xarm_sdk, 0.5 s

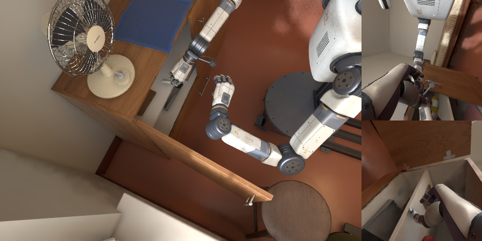R 720 66 62, 52 -16 -84, 30 95 0, 20, tips 15 22 125, 15 71 126, 6 43 75, -10 40 66, -21 39 60. L 502 164 197, 38 -73 -56, 51 68 -53, 46, tips 15 -8 126, 21 -86 128, 7 -53 108, -11 -51 109, -25 -59 105. Base. Camera 481 638 1038, 18 -34 -92, -98 -12 -15
right.set_servo_cartesian([720.2, 65.9, 62.0, 179.9, 33.0, 162.5])
right.set_gripper_position(174)
right.move_thumb(15.4, 22.3, 124.7)
right.move_index(15.3, 70.5, 125.6)
right.move_middle(6.2, 43.4, 74.6)
right.move_ring(-9.7, 40.4, 66.0)
right.move_little(-21.1, 38.8, 59.6)
left.set_servo_cartesian([502.3, 164.1, 197.2, -136.6, 39.0, 173.7])
left.set_gripper_position(411)
left.move_thumb(14.7, -8.2, 126.4)
left.move_index(21.1, -86.3, 128.4)
left.move_middle(6.7, -52.9, 108.0)
left.move_ring(-11.1, -51.2, 108.7)
left.move_little(-24.8, -59.2, 104.7)
base.move(0.0, 0.0, 0.0)

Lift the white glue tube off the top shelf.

right.set_gripper_position(173)
right.move_thumb(15.3, 22.5, 124.7)
right.move_index(15.2, 70.5, 125.8)
right.move_middle(6.2, 43.5, 75.2)
right.move_ring(-9.5, 40.6, 66.6)
right.move_little(-20.6, 38.9, 60.0)
left.set_servo_cartesian([502.2, 164.1, 197.2, -136.6, 39.0, 173.7])
left.set_gripper_position(631)
left.move_thumb(14.8, 12.4, 123.3)
left.move_index(15.8, -105.4, 123.5)
left.move_middle(3.1, -46.4, 77.0)
left.move_ring(-10.0, -39.0, 68.3)
left.move_little(-21.4, -38.9, 60.7)
base.move(0.1, 0.0, 0.0)
